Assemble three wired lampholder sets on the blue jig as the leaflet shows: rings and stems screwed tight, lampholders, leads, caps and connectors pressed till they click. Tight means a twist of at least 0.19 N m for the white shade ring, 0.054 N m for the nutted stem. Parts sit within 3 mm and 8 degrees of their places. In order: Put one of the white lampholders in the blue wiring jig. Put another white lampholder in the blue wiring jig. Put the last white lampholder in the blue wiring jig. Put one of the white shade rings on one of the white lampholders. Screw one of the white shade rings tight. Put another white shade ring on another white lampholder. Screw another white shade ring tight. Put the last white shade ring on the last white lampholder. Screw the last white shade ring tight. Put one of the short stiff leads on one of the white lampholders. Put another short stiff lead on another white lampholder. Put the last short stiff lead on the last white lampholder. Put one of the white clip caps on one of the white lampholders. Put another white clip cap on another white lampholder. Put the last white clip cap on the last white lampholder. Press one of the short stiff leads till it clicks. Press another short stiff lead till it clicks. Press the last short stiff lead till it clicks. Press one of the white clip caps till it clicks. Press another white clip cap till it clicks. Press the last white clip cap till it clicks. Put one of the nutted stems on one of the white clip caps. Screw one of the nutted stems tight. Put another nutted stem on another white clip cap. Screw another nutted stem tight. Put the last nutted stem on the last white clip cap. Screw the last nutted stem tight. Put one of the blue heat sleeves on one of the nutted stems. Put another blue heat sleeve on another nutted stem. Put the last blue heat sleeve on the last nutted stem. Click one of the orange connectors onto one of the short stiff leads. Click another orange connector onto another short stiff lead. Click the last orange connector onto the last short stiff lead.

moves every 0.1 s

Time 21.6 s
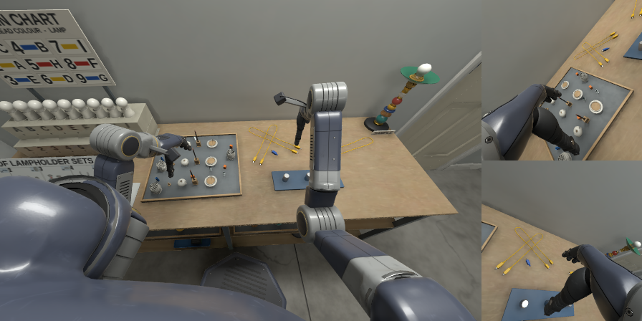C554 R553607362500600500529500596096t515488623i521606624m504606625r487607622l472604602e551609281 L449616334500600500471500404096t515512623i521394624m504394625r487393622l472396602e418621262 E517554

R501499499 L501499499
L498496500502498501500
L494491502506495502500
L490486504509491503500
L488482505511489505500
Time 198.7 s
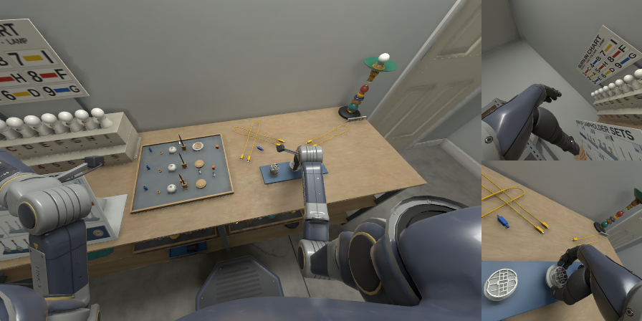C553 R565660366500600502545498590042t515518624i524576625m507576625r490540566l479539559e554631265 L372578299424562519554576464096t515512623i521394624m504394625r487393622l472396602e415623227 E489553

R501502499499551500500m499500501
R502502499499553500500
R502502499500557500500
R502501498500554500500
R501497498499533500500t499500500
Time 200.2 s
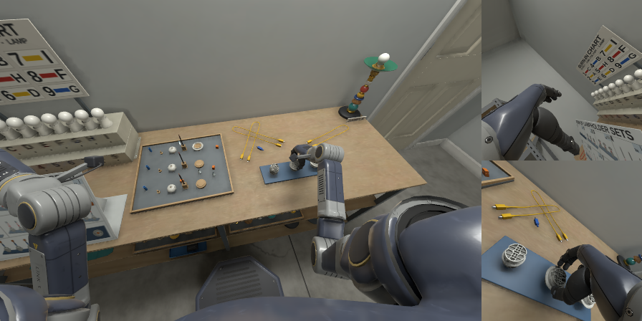C553 R566658366500600501476499597042t515518624i524576625m506576625r490540566l479539559e563630266 L372578299424562519554576464096t515512623i521394624m504394625r487393622l472396602e415623227 E489553

R502499499500443501500e539485527
R501499500500441501500
R502499499500440501500
R501499499500440501500
R501498500500440501500
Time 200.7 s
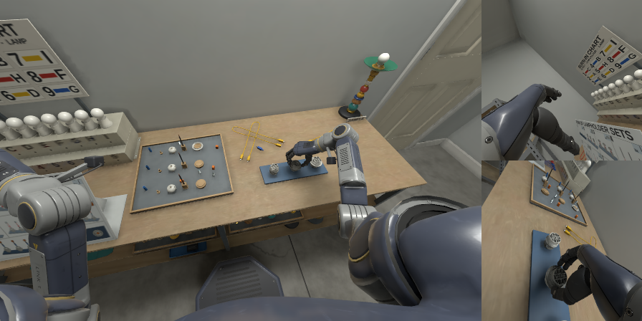C553 R566659365499600500402499521042t515518624i524576625m506576625r490540566l479539559e581617286 L372578299424562519553577464096t515512623i521394624m504394625r487393622l472396602e415623226 E489553

R501497500500452501500
R500497499500476501500
R500498498500493500500
hold
R500499499
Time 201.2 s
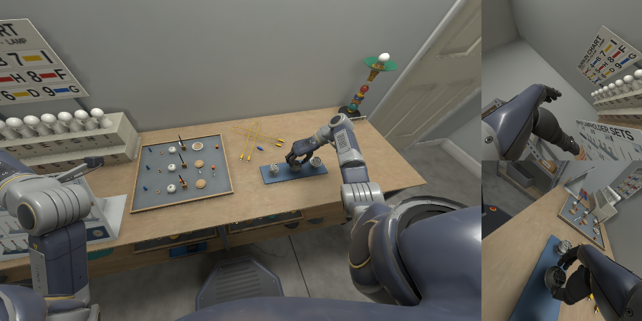C553 R566658365498600500401498488042t515518624i524576625m506576625r490540566l479539559e584608298 L372578299424562519553577464096t515512623i521394624m504394625r487393622l472396602e415623226 E489553

R500502500
R500506500
R500507499500512500500
R499504498500535500500
R500502498500553499500
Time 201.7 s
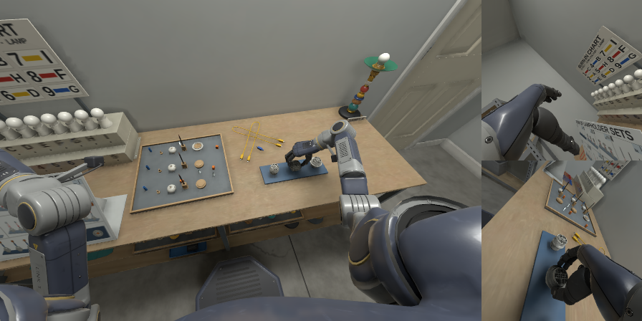C553 R566660365498600500402498522042t514518624i524576625m506576625r490540566l479539559e583613291 L372578299424562519554576464096t515512623i521394624m504394625r487393622l472396602e415623226 E489553

R500502498500559500500t501500500m500500501
R500502499500560500500e471531451
R501502499500561500500
R500501499500559500500m500499501
R500501500500556500500e461513477
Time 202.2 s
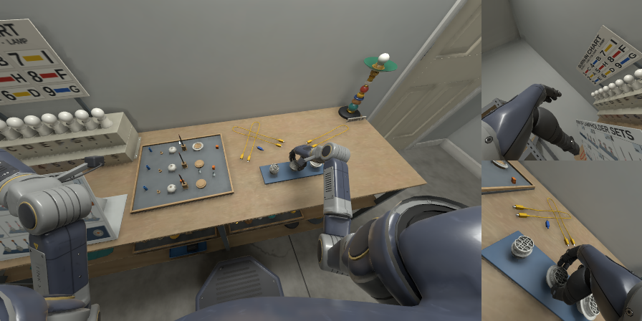C553 R565660366499600502475498597042t515518624i524576625m506576625r490540566l479539559e567628268 L372578299424562519554576464096t515512623i521394624m504394625r487393622l472396602e415623227 E489553

R500501500500553500500e463508487
R501502498499551499500e471504496
R502502498499551499500e478501505
R501502498500552499500e482498515
R501502499500554500500
